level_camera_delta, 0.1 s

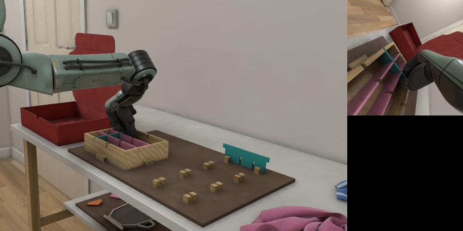R -127 320 1064, 24 92 32, -72 -5 69, 2, tips 19 44 148, 30 66 150, 8 65 150, -14 52 67. Camera 375, 1 24 97, 100 -3 0

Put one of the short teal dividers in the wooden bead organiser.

R500499500500500500501t500499500i500501500m500501500r500500500
